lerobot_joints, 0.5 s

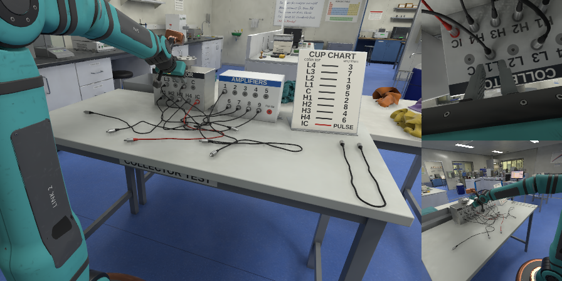R joints -5 -4 110 -18 21 21, 783 45 139, 80 -3 -59, 4 100 0, 23. Camera -182 -386 364, 86 26 -43, 30 -95 3
{"j1.pos": -5.5, "j2.pos": -3.9, "j3.pos": 110.4, "j4.pos": -17.9, "j5.pos": 20.9, "j6.pos": 21.3, "grip.pos": 21}

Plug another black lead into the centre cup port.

{"j1.pos": -5.3, "j2.pos": -2.9, "j3.pos": 111.2, "j4.pos": -19.0, "j5.pos": 18.7, "j6.pos": 22.8, "grip.pos": 21}
